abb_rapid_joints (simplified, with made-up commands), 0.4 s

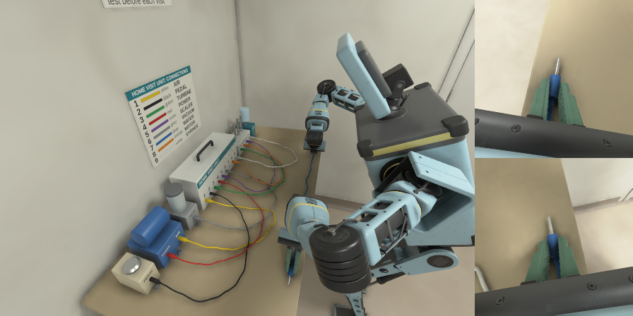R joints 130 43 -128 134 77 -103 1, 344 -325 16, 0 -64 -77, -100 -1 0, 14. L joints 136 60 -135 136 64 -103 -14, 342 413 16, 1 66 -75, 100 -1 0, 14. Torso joints 399. Base. Camera 305 816 729, 35 -75 -56, -93 -37 -9
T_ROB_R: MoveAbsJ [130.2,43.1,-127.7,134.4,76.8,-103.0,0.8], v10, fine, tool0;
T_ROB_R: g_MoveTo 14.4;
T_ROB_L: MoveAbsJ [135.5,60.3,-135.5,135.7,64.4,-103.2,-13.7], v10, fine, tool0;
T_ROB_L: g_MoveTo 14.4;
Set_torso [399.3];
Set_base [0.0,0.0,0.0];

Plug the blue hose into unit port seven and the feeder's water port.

T_ROB_R: MoveAbsJ [140.3,46.5,-124.8,137.3,79.9,-105.6,-11.8], v200, fine, tool0;
T_ROB_R: g_MoveTo 0.3;
T_ROB_L: MoveAbsJ [142.7,57.9,-128.7,139.0,71.5,-107.1,-19.8], v200, fine, tool0;
T_ROB_L: g_MoveTo 0.3;
Set_base [0.1,-0.1,0.0];
